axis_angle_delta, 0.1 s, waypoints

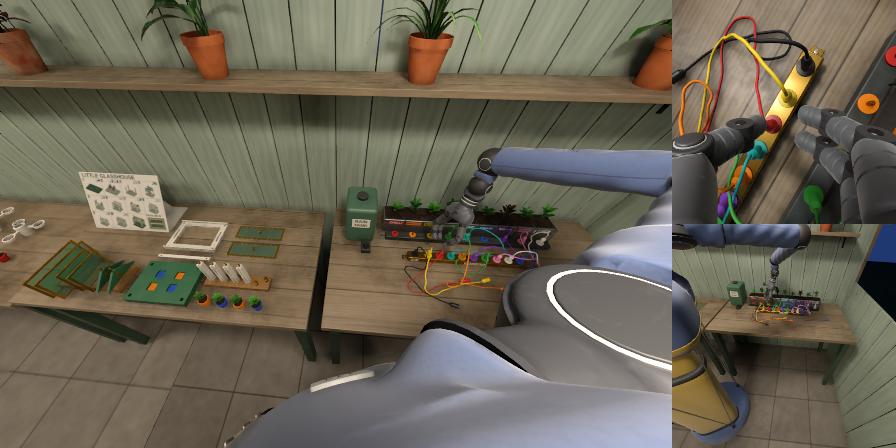R 489 -695 961, -11 36 -93, 99 -3 -13, 31, tips 0 -30 178, 15 24 178, -15 23 178. Base. Camera 127 -44 1734, 61 -26 -75, -40 -92 -1

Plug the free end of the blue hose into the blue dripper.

position: -0.6 -0.3 3.8; rotation: -0.97 -0.25 -0.06 11.8; gripper: 2.7; thumb: 0.0 0.5 -0.1; index: 0.0 0.1 0.0; middle: 0.0 0.0 0.0
base: 0.0 0.0 0.0
